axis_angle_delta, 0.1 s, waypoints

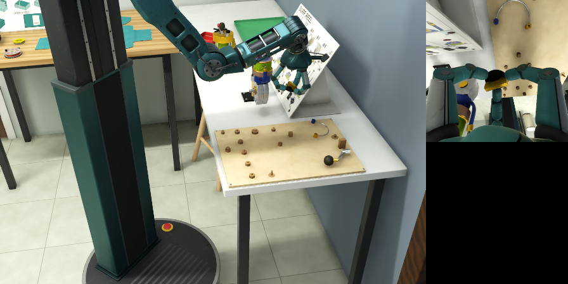R 337 416 139, -6 -4 -100, 11 -99 3, 34, tips 0 -26 136, 21 12 136, -22 13 136. Base. Camera 910 -818 883, -48 66 -57, 82 57 -3

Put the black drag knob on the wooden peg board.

position: 1.7 -0.7 -4.8; rotation: 0.33 -0.50 0.80 1.5; gripper: 1.9; thumb: 0.0 0.6 -0.3; index: -0.7 -0.5 -0.4; middle: 0.8 -0.7 -0.5
